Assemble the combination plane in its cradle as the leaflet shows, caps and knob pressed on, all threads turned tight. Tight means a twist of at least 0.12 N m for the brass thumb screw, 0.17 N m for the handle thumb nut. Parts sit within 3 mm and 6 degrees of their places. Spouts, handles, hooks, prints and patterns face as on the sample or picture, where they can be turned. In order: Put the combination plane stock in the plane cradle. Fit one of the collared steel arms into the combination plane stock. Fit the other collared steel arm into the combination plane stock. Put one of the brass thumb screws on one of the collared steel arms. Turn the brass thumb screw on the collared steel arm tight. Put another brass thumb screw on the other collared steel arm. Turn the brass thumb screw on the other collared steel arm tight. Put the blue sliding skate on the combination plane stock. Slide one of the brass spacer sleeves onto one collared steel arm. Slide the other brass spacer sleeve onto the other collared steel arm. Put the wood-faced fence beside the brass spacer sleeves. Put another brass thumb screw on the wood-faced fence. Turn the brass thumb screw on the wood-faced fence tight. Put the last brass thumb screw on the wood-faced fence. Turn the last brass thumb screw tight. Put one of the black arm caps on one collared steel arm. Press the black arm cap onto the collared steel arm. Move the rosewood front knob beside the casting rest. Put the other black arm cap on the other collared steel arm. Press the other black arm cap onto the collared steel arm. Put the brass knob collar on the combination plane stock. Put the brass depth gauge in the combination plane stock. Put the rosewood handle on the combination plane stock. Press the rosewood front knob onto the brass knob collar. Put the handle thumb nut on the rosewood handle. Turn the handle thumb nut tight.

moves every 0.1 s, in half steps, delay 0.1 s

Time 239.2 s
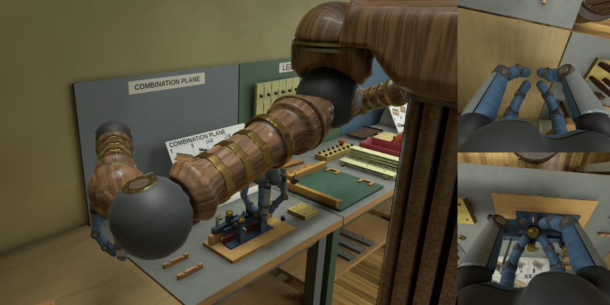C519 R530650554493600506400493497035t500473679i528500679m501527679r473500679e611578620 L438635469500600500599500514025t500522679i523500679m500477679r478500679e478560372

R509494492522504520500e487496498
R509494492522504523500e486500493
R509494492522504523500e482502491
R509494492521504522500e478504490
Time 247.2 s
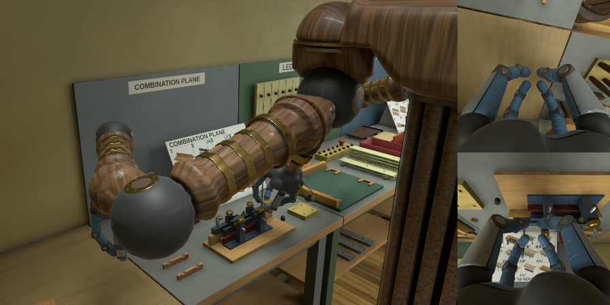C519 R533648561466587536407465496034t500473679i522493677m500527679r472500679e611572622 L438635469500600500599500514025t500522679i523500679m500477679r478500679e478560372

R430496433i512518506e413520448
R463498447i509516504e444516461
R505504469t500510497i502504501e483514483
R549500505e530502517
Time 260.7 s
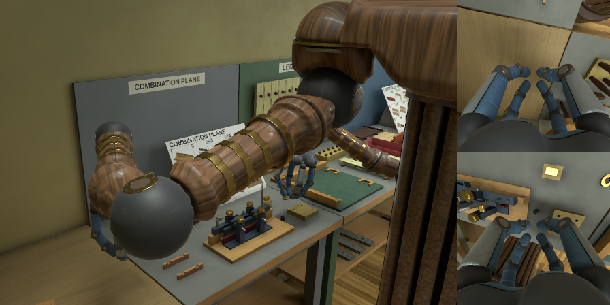C519 R557652586481596481598521507025t500477679i522500679m500522679r477500679e660634579 L438635469500600500599500514025t500522679i523500679m500477679r478500679e478560372

R495522510499514498500e481518466
hold
hold
R502498499
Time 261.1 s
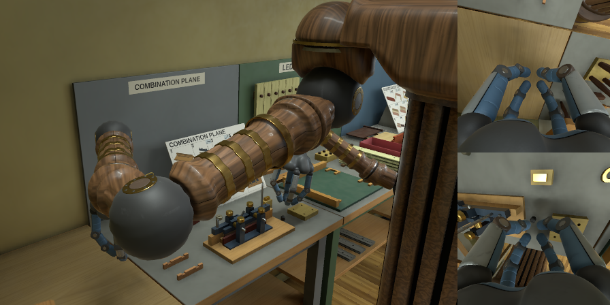C519 R555658588480596481598519495025t500477679i522500679m500522679r477500679e656638570 L438635469500600500599500514025t500522679i523500679m500477679r478500679e478560372

hold
hold
hold
hold
R500510497
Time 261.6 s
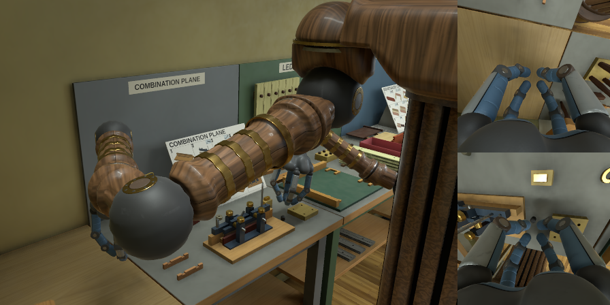C519 R555658588480596481598519495025t500477679i522500679m500522679r477500679e656638570 L438635469500600500599500514025t500522679i523500679m500477679r478500679e478560372

R498522494
R495534491
R494540490e502510477
R494540490e502508480
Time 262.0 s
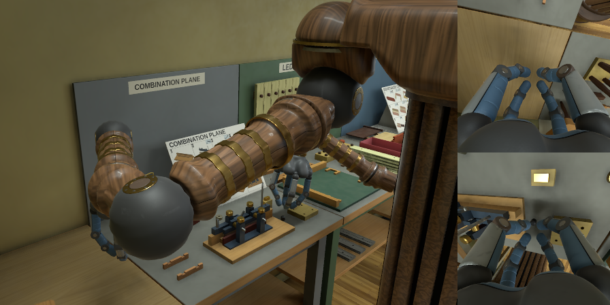C519 R554663587480596481598520495025t500477679i522500679m500522679r477500679e656640567 L438635469500600500599500514025t500522679i523500679m500477679r478500679e478560372

R494532490e501506483
R496526493e500504487
R498520494e499504490
Re499502496
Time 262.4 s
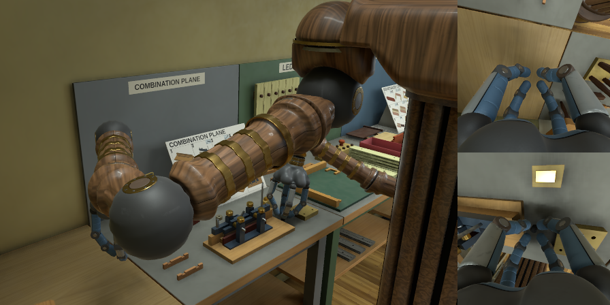C519 R552670585480596481598519495025t500477679i522500679m500522679r477500679e656641562 L438635469500600500599500514025t500522679i523500679m500477679r478500679e478560372

R502500499
hold
hold
Ri501500500m500501500
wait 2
R503502500t500506500i496500500m500496500r505500500
R501504502
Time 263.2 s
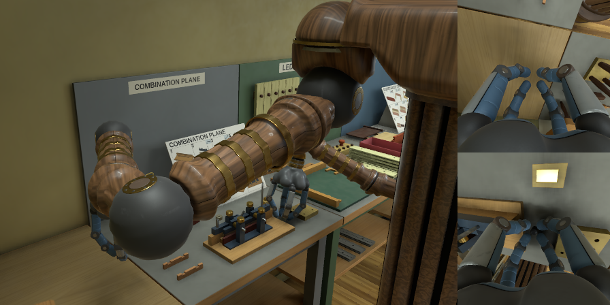C519 R552672584480596481598519495025t500477679i522500678m500522678r478500679e656642562 L438635469500600500599500514025t500522679i523500679m500477679r478500679e478560372

Rt500506500i496500501m500496501r505500500
Rt500506500i496500501m500496501r506500500
Rt500506500i496500501m501496501r506500500
Rt500501499i495500500m501500500r501500499
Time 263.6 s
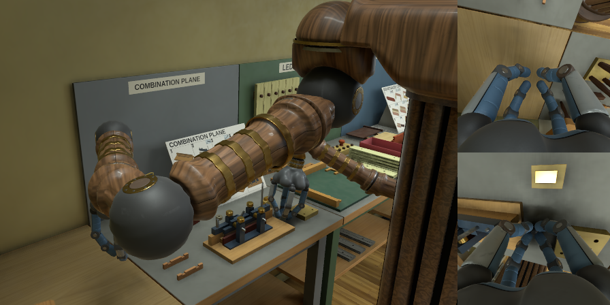C519 R552672585480596481598519495013t500485680i516500679m499517679r483500680e656641562 L438635469500600500599500514025t500522679i523500679m500477679r478500679e478560372

R502504499t500504498i498500499m501497499r504500498
Rt500507496i494500496m500493496r509500495
Rt500510495i491500494m501488494r514500493
R503502500t500510494i488500493m500487493r514500492
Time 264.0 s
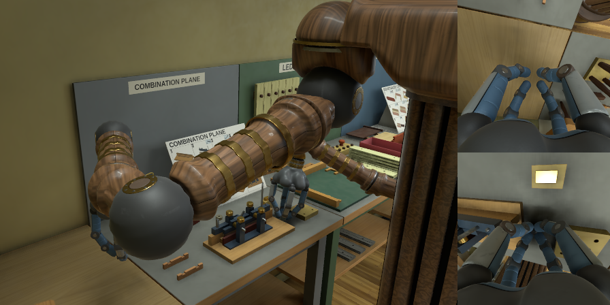C519 R552672585480596481598519495011t500485680i515500679m499516679r484500680e656641562 L438635469500600500599500514025t500522679i523500679m500477679r478500679e477560372

R507488502
R511472507i489500494r513500493
R513454510501500502500t500507497i492500496m500491496r509500496e502492524
R514448507503498503500e503490529
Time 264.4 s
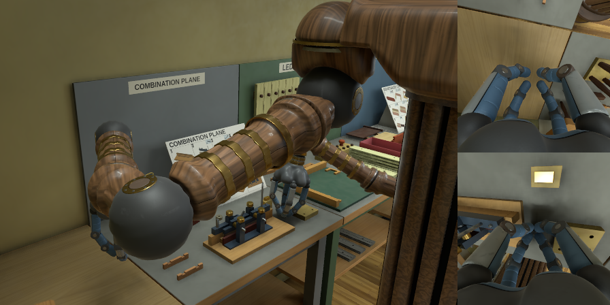C519 R552669585480596481598520495010t500486679i514500678m499516679r485500679e656641563 L438635469500600500599500514025t500522679i523500679m500477679r478500679e477560372

R510462497508492506500m500490495r510500495
R503482485513486510500t500508496i491499495m500488493r511500494
R498494476519482513500t500507496i492499495m500489494r510500494
R495498473523480515500i492499496m500490495r509500495e529504478
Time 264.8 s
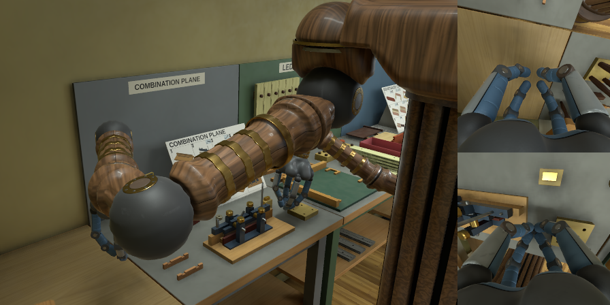C519 R554661584475596487597525504010t500486680i515500679m499516679r485500679e658641564 L438635469500600500599500514025t500522679i523500679m500477679r478500679e478560372

R495498473524478513500r509501495
R497500471526478512500t500508496i491500495m500489494r510501494
R497500471526478512500i490500494m500488493r512501493
R495498470526478512500t500509495i489500494m500486492r513500493
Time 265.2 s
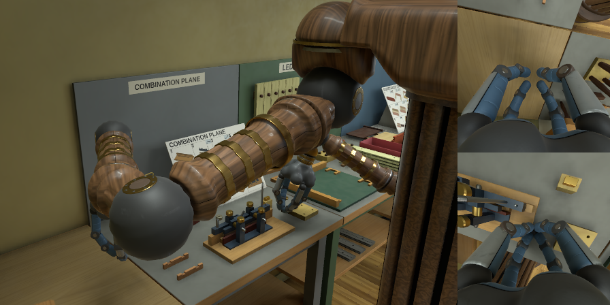C519 R552661579467594502591532526010t500486679i515500678m499516679r485500679e666641561 L438635468500600500599500514025t500522679i523500679m500477679r478500679e478560372

R495498470528480511500
R495498470528480508500m500487493r512501493
R494498471528480508500
R494500471528480508500i490500495m501488494r511501494
